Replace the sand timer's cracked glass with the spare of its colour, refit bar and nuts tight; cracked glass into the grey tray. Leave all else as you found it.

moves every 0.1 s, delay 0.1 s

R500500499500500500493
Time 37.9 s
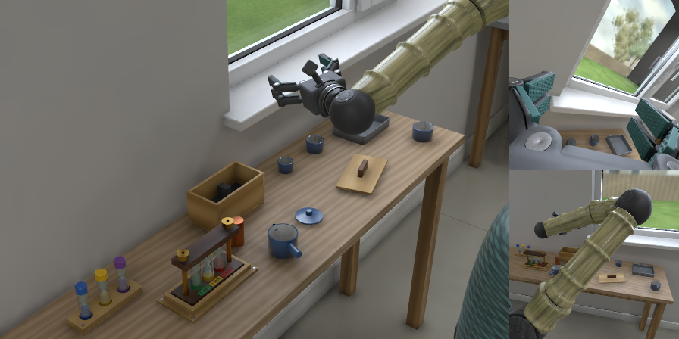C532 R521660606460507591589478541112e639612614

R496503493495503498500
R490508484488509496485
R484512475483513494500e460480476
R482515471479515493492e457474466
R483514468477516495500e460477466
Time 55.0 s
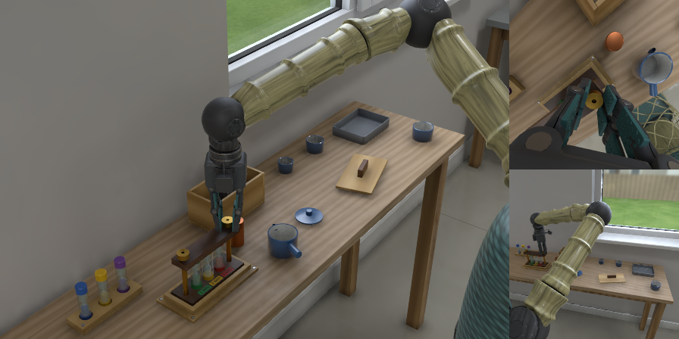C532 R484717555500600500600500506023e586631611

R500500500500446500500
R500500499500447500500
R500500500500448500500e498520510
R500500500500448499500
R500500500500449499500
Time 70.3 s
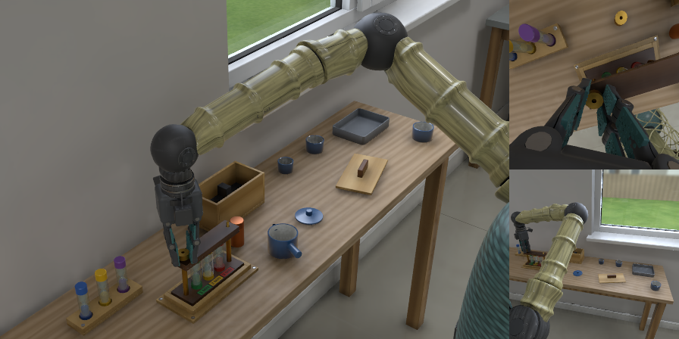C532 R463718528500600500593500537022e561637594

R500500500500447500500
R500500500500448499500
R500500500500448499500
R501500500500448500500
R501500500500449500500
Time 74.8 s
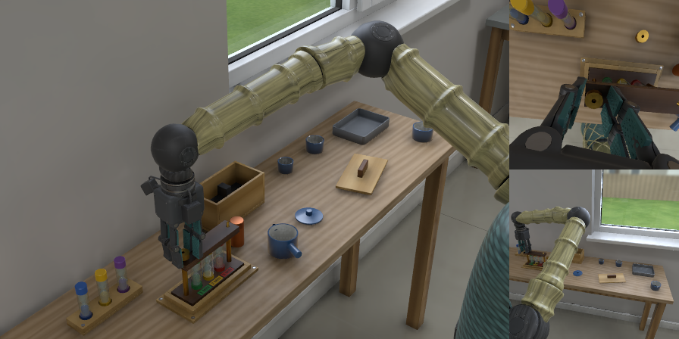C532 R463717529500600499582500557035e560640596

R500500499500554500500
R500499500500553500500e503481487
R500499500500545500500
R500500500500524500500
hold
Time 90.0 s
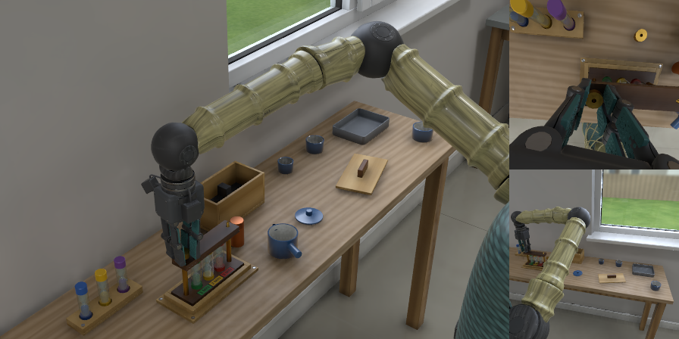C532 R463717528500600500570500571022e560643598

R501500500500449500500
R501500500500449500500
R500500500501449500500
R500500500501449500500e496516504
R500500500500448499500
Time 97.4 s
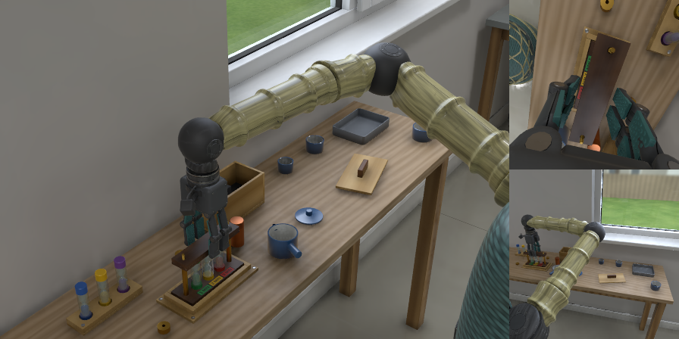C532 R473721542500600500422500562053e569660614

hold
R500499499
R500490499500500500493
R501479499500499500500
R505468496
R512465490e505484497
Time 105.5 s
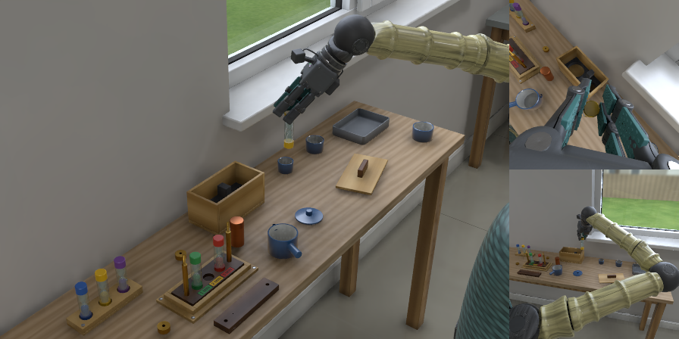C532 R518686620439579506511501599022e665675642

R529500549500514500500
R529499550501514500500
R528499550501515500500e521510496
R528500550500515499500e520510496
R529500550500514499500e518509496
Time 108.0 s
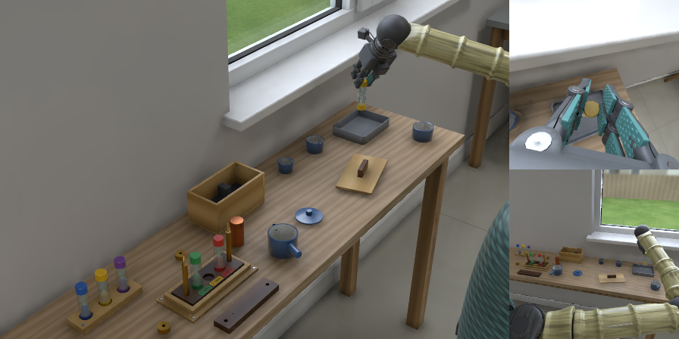C532 R573710715479579557594501534022e693689636

hold
hold
R500502500
hold
hold
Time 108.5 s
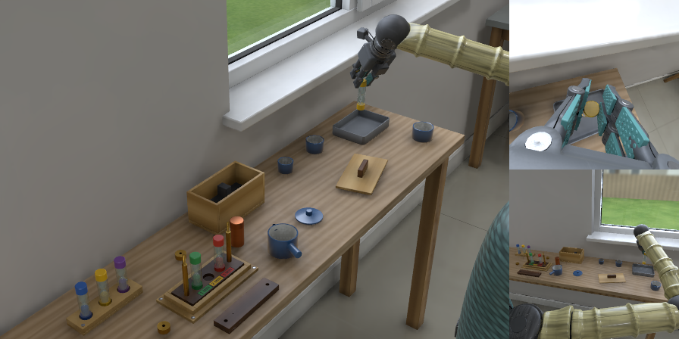C532 R573710714479579558594500534022e693689636

hold
R502512500
R503523498
R503527498
R501524499
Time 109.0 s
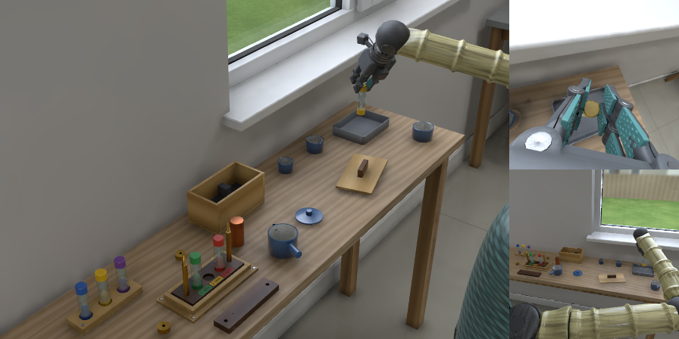C532 R573715714479579557594500534022e695690636

R499519498
R499513497
R499505497
hold
hold
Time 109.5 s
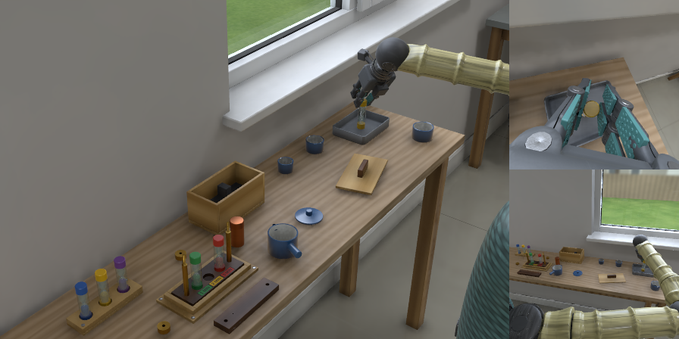C532 R574725714479579557594501534022e696692635

hold
hold
R499498498
hold
R499499499
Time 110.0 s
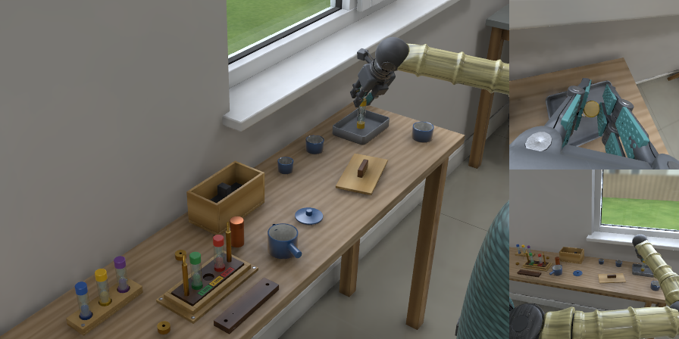C532 R574724713479579557594501534022e696692635

hold
hold
hold
R501502501
R501504501
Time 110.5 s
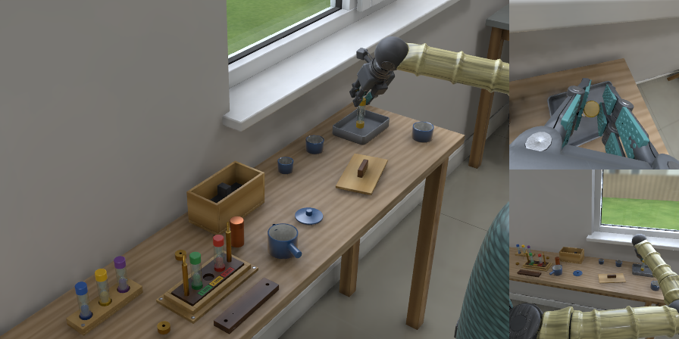C532 R573724713479579557594501534022e696692635

R501504500
R501504500
R500504500
R500503500
R500502499
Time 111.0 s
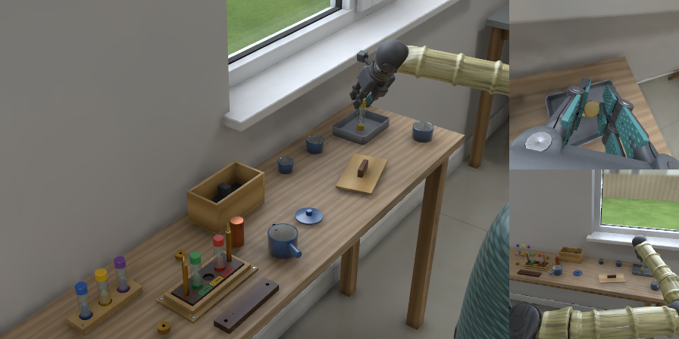C532 R574726713479579557594501534022e696692635

R500499499
hold
hold
hold
hold
hold
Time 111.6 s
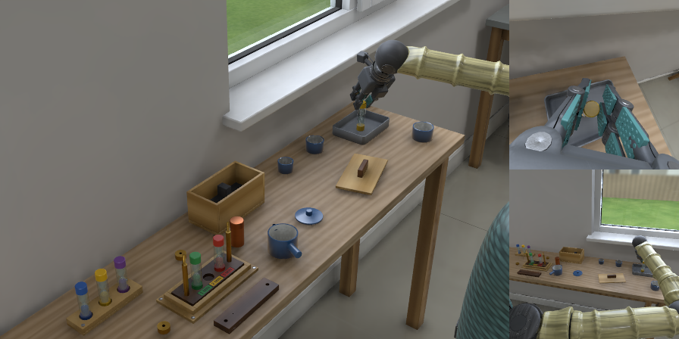C532 R574727714479579557594501534022e696692635

R499499498500500500526
hold
hold
hold
hold
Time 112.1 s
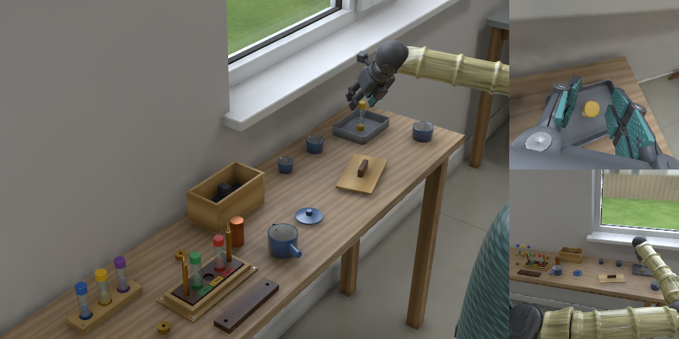C532 R574726713479579557594501534048e696692635

R500489499
R500476499
R499462498500496499500
R497453497498492498500
R488456485498488497500
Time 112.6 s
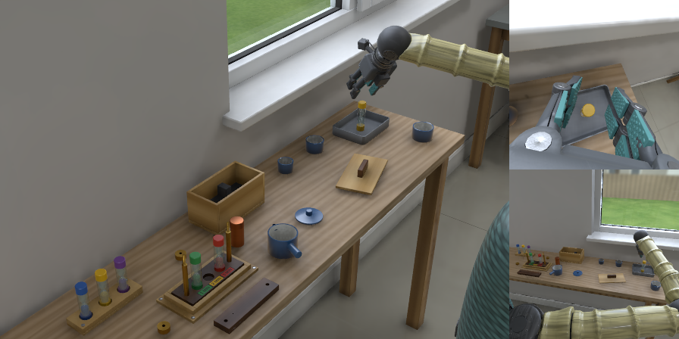C532 R574715713477580556593500538048e696691635

R476467470500486496500
R468481460502486495500
R464489456502487495500
R463495454502488496500
R463499455503489496500
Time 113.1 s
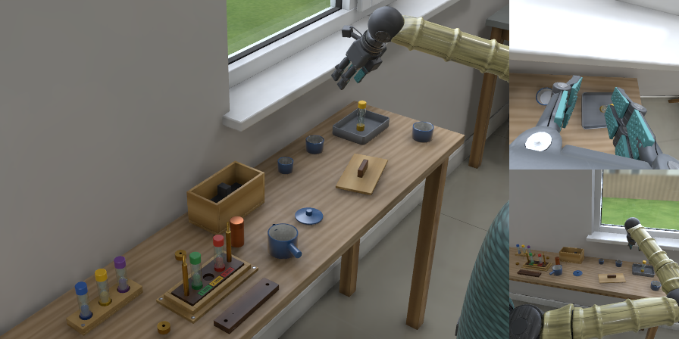C532 R559701695470581550580493560048e689685637

R464500456503489496500e483495505
R465501457503489497503e481496505
R466503458503488497500e479495505
R466502459502488497500
R465501457502488498500
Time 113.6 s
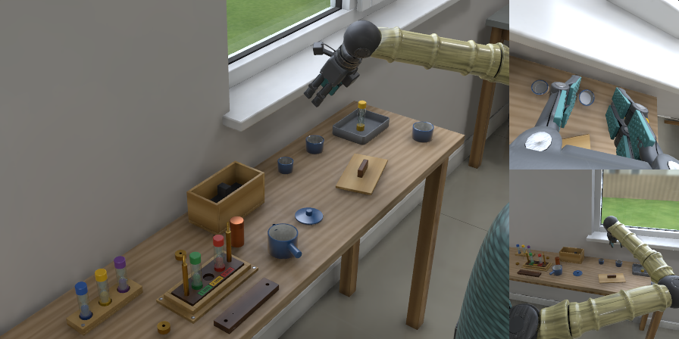C532 R539701671465580549565483574051e678681640

R464499454502488498500
R464498454502488498500
R463499455502488498500
R464501456502488498500
R464500455501488499500e466490501
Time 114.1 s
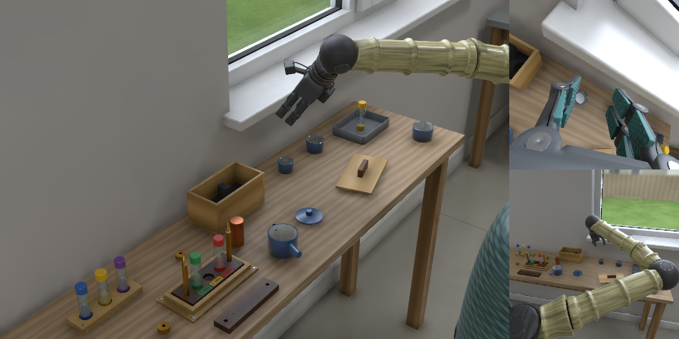C532 R519701646458580543545477586051e662674642

R464499455501488499500e465491500
R464500455502488499500e463491499
R464499455502488499500e462490498
R464499455501488499500e463490497
R464499455501488499500e461490495
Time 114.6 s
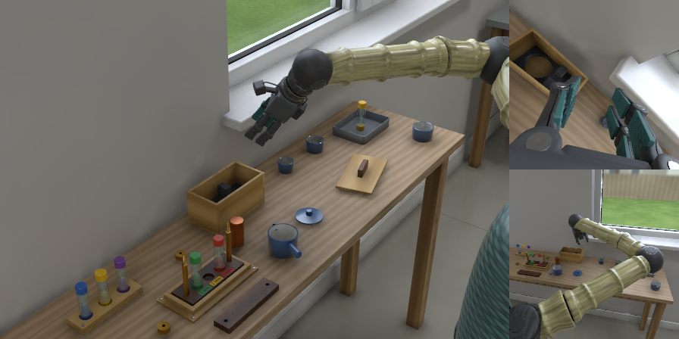C532 R499701622451580536525473593051e642668642

R465500455502488498500e459491493
R465500455501487498500e460491492
R464500455500487498503e458492490
R464499456500488497500e456492488
R465500455499488495500e456492486
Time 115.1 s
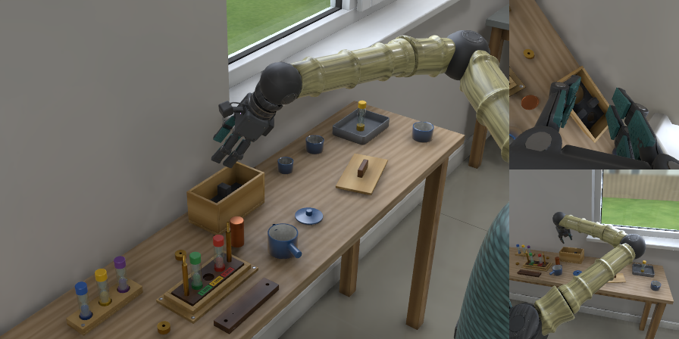C532 R481701600448581526503471596052e619662638

R465500455498487494500e454493483
R465500455498487493500e453495481
R465500456498487492500e452495478
R465500455497487491500e451496475
R466499455498488490500e449497471
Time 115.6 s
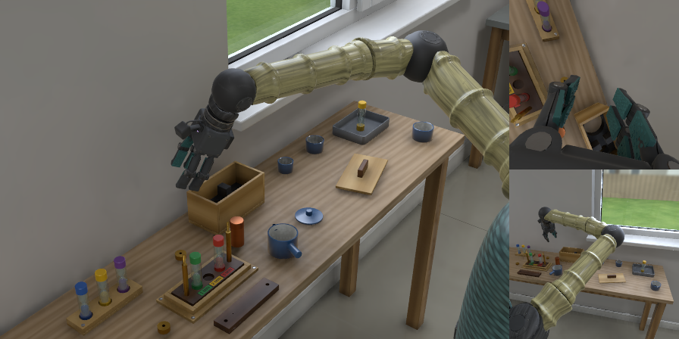C532 R462702575454588512477475594054e592658628

R466500456498488489500
R466501456498487489500
R466500456499487489500
R466500456500488489500
R467502456500488489500
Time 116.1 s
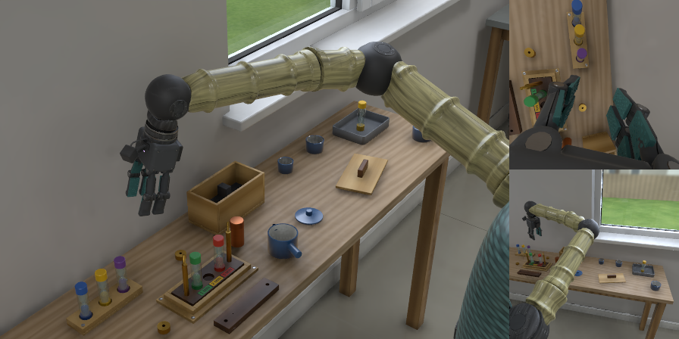C532 R441702549475597499448488585054e563657608

R468505458501487489500
R469509460502486490500
R473514465503487491500
R479518473503488493500
R487521483503490495503
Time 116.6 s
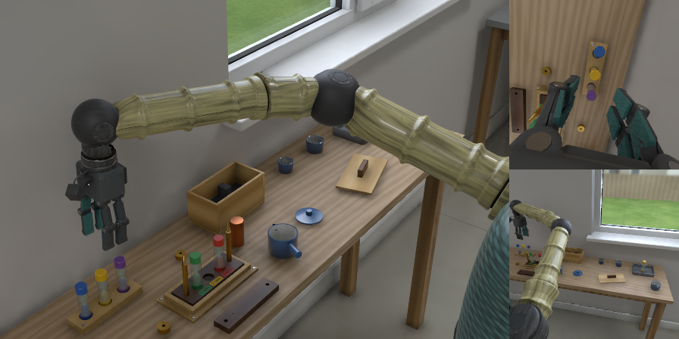C532 R424707527496600498427499569054e538660579

R493522492502493497503
R498514498501496499500
R500505500
hold
hold
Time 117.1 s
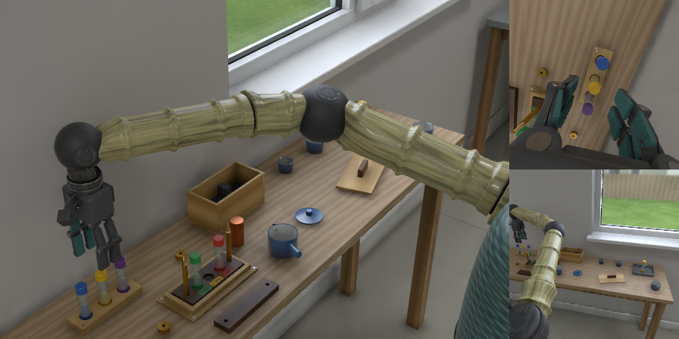C532 R422714524501600500421501562057e532665570

hold
hold
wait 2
R501501501
R501502502
hold
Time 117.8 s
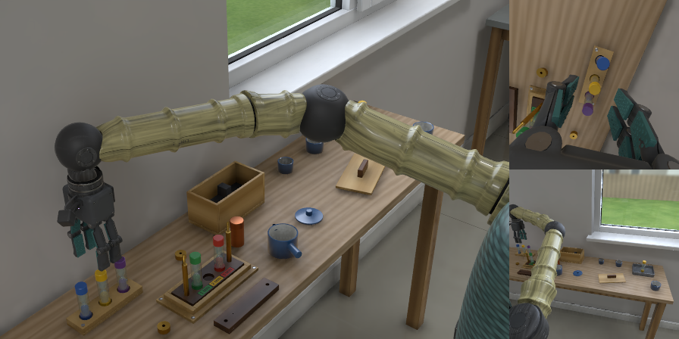C532 R422714524500600500421500562057e532665571

hold
hold
R500510499500500500482
R500521499500500500479
R499525500
R499522500e499514504
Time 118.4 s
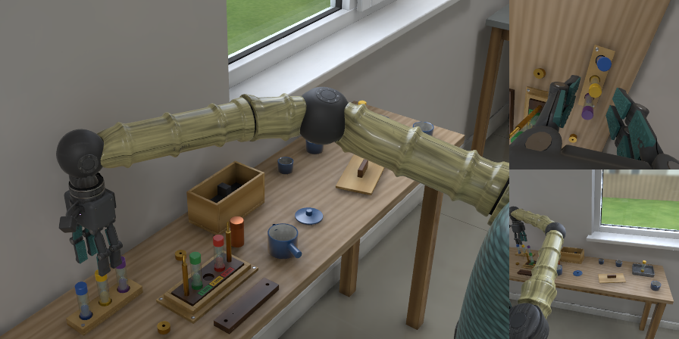C532 R422719524500600500421501562043e532667572

R500518500e500512504
R500514500e500509503
R500506500
R501501499
hold
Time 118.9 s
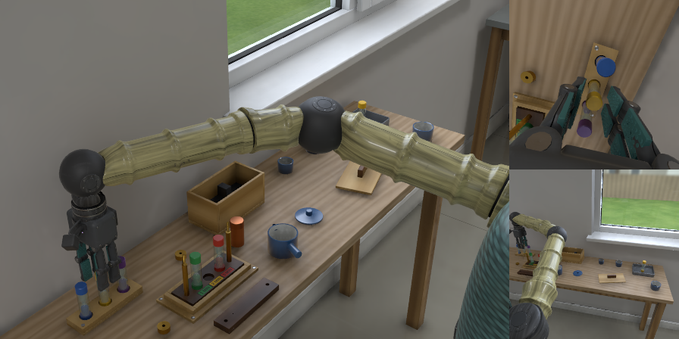C532 R422728524500600500421501562036e531672573

R500500500501500500480
hold
hold
hold
hold
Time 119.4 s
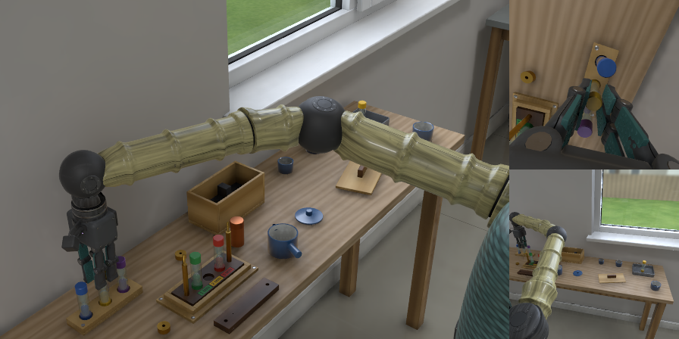C532 R422728524500600501421500562020e531672573

R500500500500500501494
hold
hold
hold
R500490499
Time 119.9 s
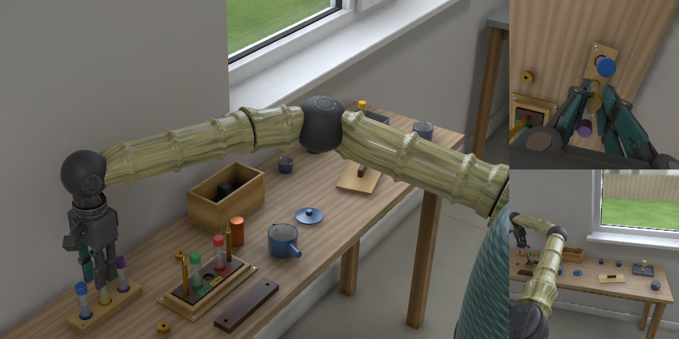C532 R422728524500600500421499562020e531672573

R500478499
R501465500
R501458500
R502453501500500499500
R505452501
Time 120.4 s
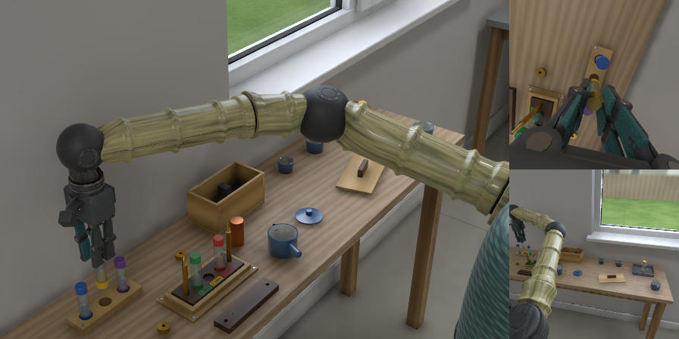C532 R422712524499600500421499562020e532665571

R518457505500500500500
R531465511
R541476515
R545486516
R547494516
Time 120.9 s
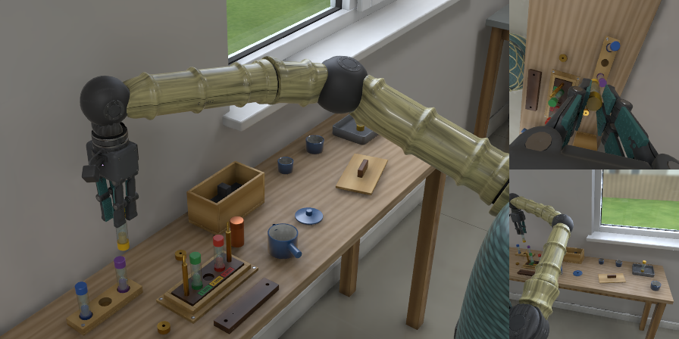C532 R434694529499600501421499562020e541654580

R549498516
R548500516
R547501516
R542502514e529504531
R536504512
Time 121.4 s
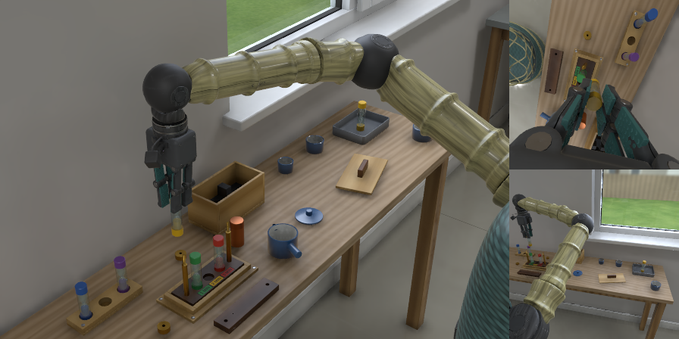C532 R462692538499600501421499562020e560650602

R527506509
R520506506
R511505503
hold
hold
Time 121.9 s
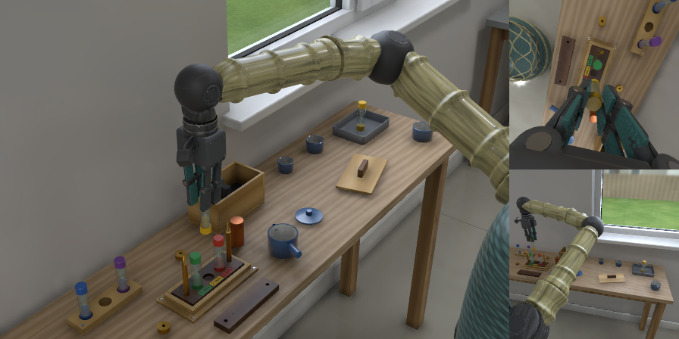C532 R473694542500600500421499562020e570652611

hold
R500513499
R500527499
R500538499
R500541500
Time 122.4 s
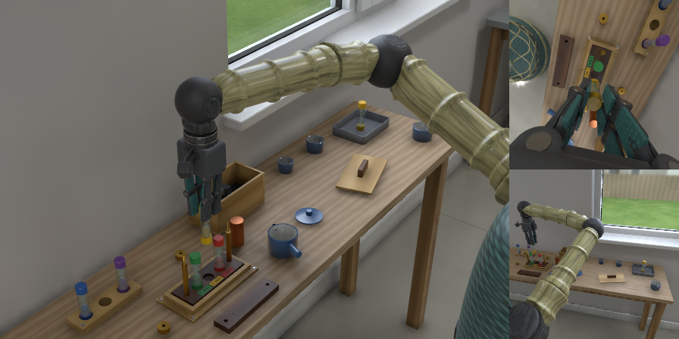C532 R473702541500600501421500562020e569655612

R500539500
R500533500e498519505
R501525499
R500517499
R500508500
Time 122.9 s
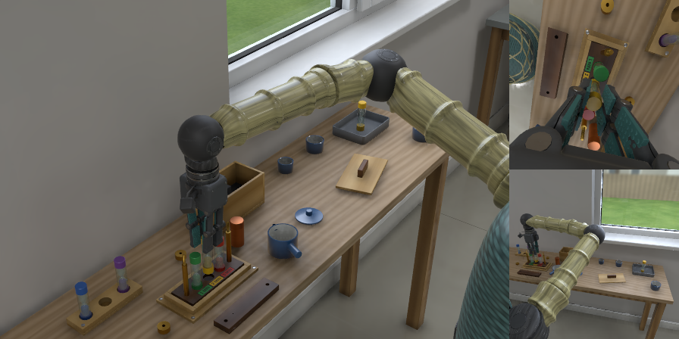C532 R473720541500600500421500562020e568664615

R500502500
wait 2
R500500500
hold
R500502500
R500504500
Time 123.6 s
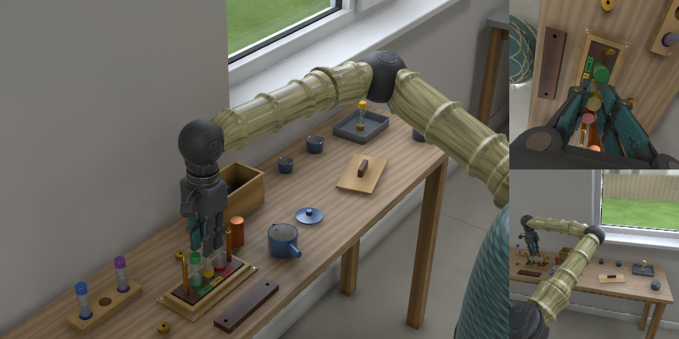C532 R473722541500600500421500562020e568665615

R500505500
R500505500
R500505499
R500506500
R500505500
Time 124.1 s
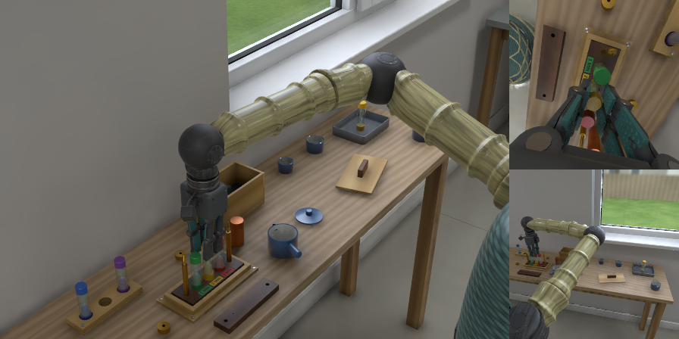C532 R473724541500600500421500562020e568666615

hold
hold
R500501499499500500518
hold
hold
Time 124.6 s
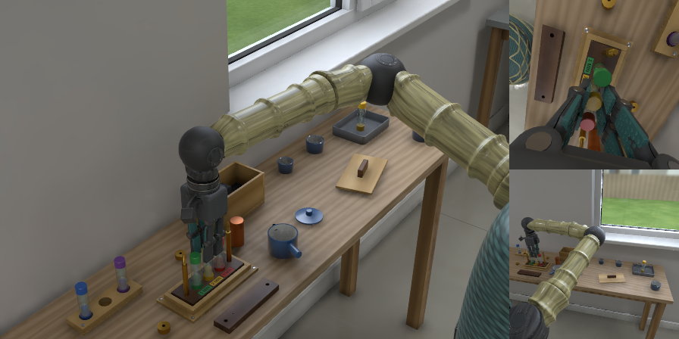C532 R473726541500600500421500562024e568667615

hold
R500495500
R500482500
R504470497501500500505
R513464489
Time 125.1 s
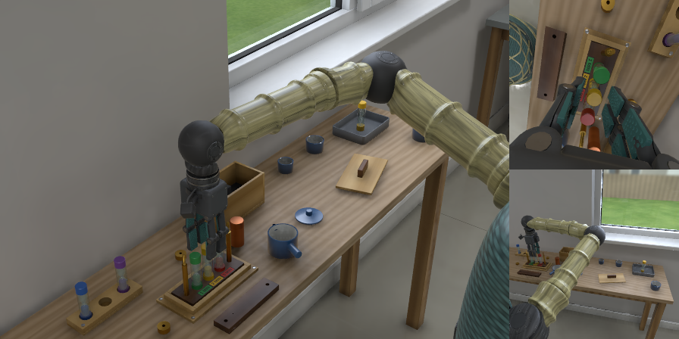C532 R473721541500600500421500562041e568665615

R524470480500500500504e507485500
R534485472e507491502
R537504470500500499505e505497503
R533523473
R524536480499500499503
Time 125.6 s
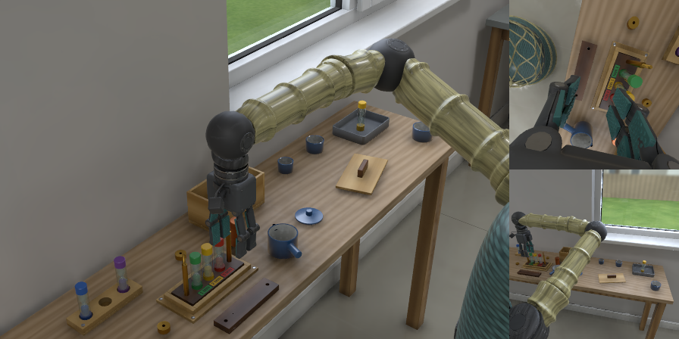C532 R489713529499600501421499562053e571658615

R513541490
R504539497
R501532499500500500500e496519503
R500523499e497514502
R500511500
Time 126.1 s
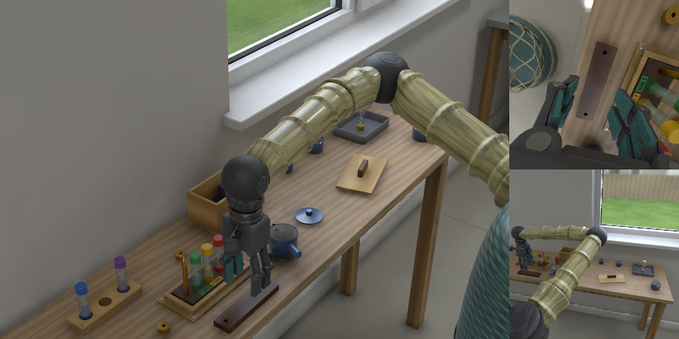C532 R494733525500600500421500562056e570666617

hold
hold
R500509500
R500519500
R500523499
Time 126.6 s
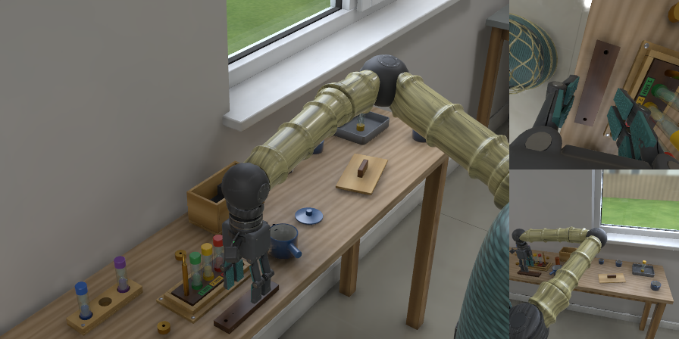C532 R494736525500600500421500562056e570668617

R500521499
R500518499
R500513500
R501507500
hold
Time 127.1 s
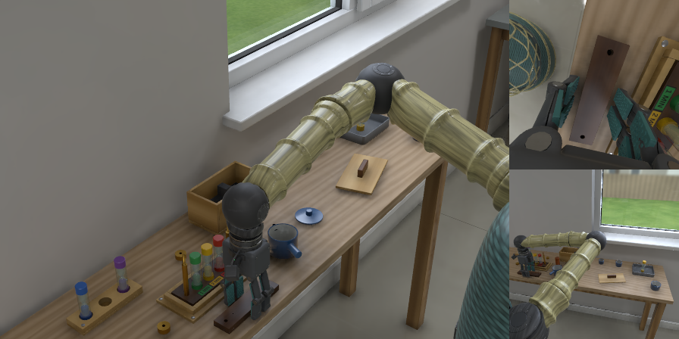C532 R494747525500600500421500562056e568673617

hold
R500499500500500500478
hold
hold
hold
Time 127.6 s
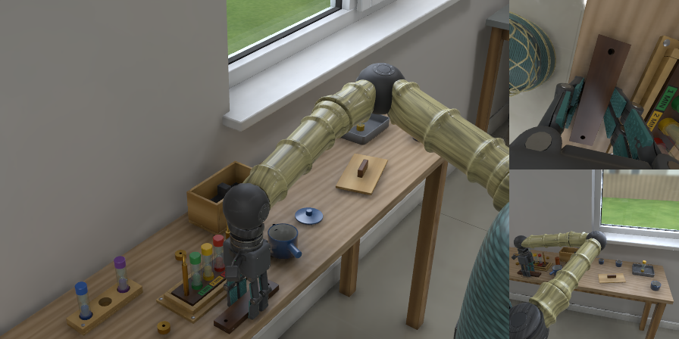C532 R494747525500600500421500562039e568673618

hold
hold
R500488500500500500493e501497500
R499475500e503490500
R500463500e504484499
R500457499
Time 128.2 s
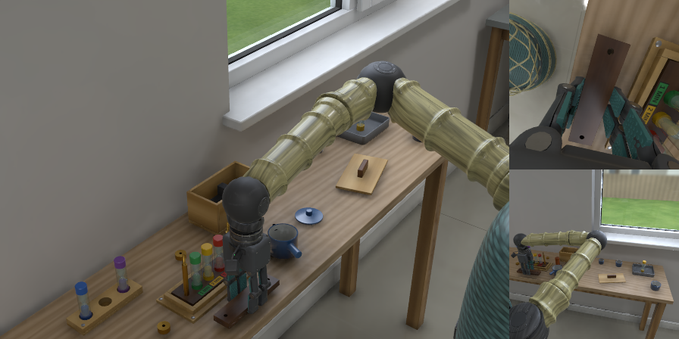C532 R494743525500600500421500562040e569671618

R498454500
R495454503
R487459511
R478468518500499500500e500490496
R472481523e497499497
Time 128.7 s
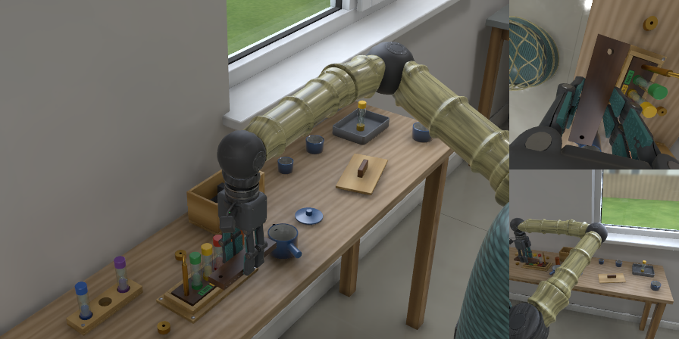C532 R492720526500600500421500562040e572660616

R470492524e495503497
R473498521
R478501518
R484502514
R489503510
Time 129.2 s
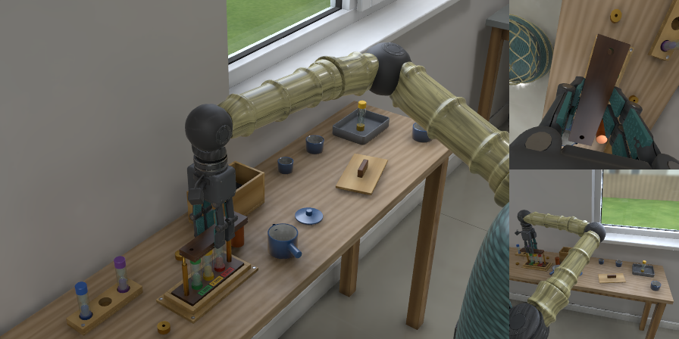C532 R478713538501600499421501561040e570660615

hold
R499501500
R500500499
hold
hold
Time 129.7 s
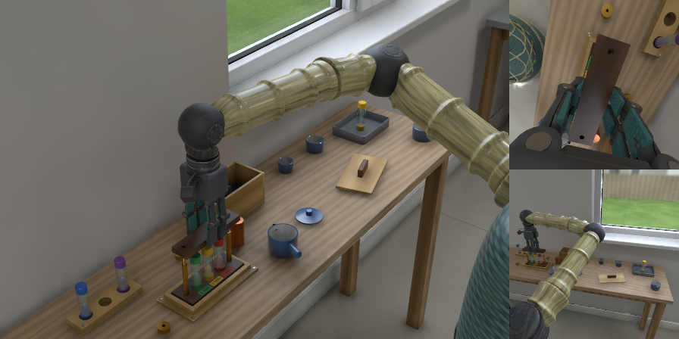C532 R474714541500600500421500561040e569661614

R499500500
R499500501
R499502501
R500504500
R500505499
R500505500
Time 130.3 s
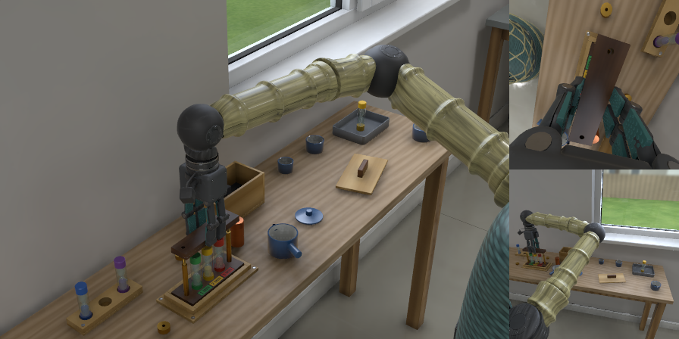C532 R473715542500600500421500561040e569662614

R500505500
R500505500
R500505499
R500504499
R500504500
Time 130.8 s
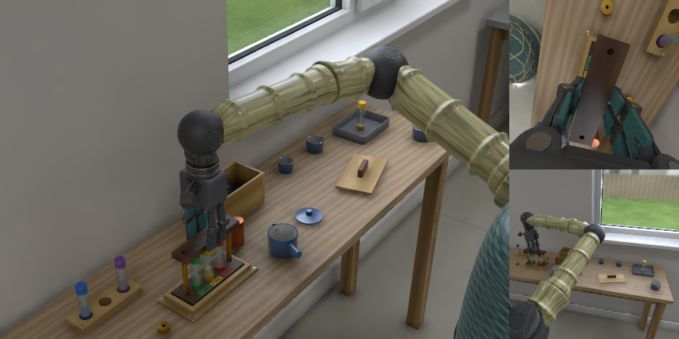C532 R473718542500600500421500561040e569663615

R500505500
R500505500
R500505500
R500505500
R500504500
